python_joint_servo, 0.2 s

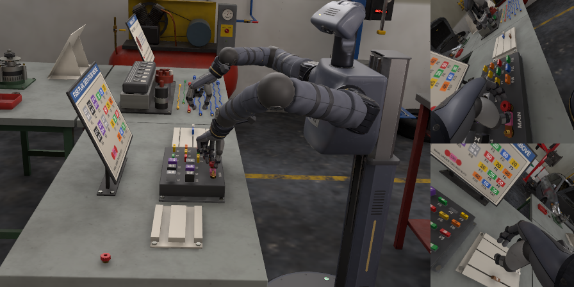R joints 95 78 -85 126 -113 74 -125, 480 -320 983, 0 0 -100, 100 -7 0, 23, tips 14 28 124, 24 66 125, 6 65 125, -10 40 66, -22 39 60. L joints 111 29 -125 114 87 -25 17, 457 5 885, 0 0 -100, -37 93 0, 30, tips 15 -24 124, 24 -69 126, 6 -69 125, -10 -41 63, -21 -40 56. Torso joints 630. Base. Camera 657 1616 1554, -12 -93 -35, -99 11 5
right.servo_j([1.656, 1.366, -1.492, 2.204, -1.977, 1.300, -2.183])
right.gripper.move(0.023)
right.move_thumb(0.014, 0.028, 0.124)
right.move_index(0.024, 0.066, 0.125)
right.move_middle(0.006, 0.065, 0.125)
right.move_ring(-0.010, 0.040, 0.066)
right.move_little(-0.022, 0.039, 0.060)
left.servo_j([1.942, 0.501, -2.178, 1.983, 1.522, -0.434, 0.303])
left.gripper.move(0.030)
left.move_thumb(0.015, -0.024, 0.124)
left.move_index(0.024, -0.069, 0.126)
left.move_middle(0.006, -0.069, 0.125)
left.move_ring(-0.010, -0.041, 0.063)
left.move_little(-0.021, -0.040, 0.056)
torso.move(0.630)
base.move(0.000, 0.000, 0.000)

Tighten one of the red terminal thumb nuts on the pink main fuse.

right.servo_j([1.655, 1.365, -1.492, 2.203, -1.978, 1.299, -2.182])
right.move_thumb(0.015, 0.028, 0.124)
right.move_little(-0.022, 0.039, 0.059)
left.servo_j([1.920, 0.508, -2.140, 2.050, 1.170, -0.552, 0.805])
left.move_thumb(0.015, -0.025, 0.125)
left.move_ring(-0.010, -0.041, 0.064)
left.move_little(-0.022, -0.040, 0.058)
base.move(0.000, 0.000, 0.001)
